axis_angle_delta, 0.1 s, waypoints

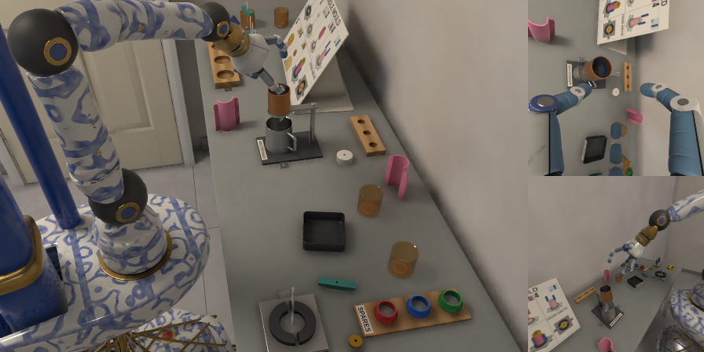R 476 178 1087, 62 26 -75, 67 -67 32, 80, tips 0 -48 147, 42 24 147, -41 24 146. Base. Camera 57 -747 1707, 28 67 -68, 91 -41 -3

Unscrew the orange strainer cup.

position: 2.3 3.9 -2.5; rotation: 0.40 0.51 -0.77 44.4; gripper: 7.9; thumb: 0.0 0.0 0.0; index: 0.0 0.0 0.0; middle: 0.0 0.0 0.0
base: 0.0 0.0 0.0
